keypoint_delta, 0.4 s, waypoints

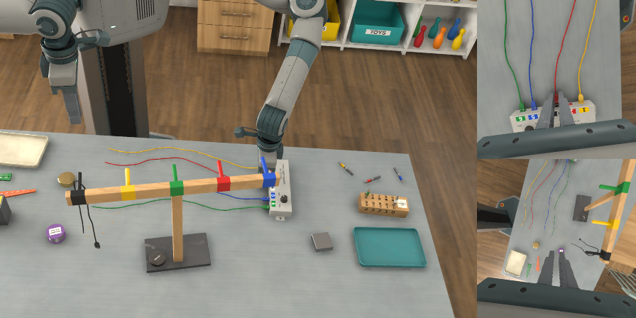R -305 826 843, 0 100 0, 17 0 -99, 13. L 162 1206 988, 0 100 0, 2 0 100, 11. Camera 2022, 6 75 66, 100 -8 0

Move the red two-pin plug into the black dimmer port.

R500500500500500500500500500 L511500499500500490500500512
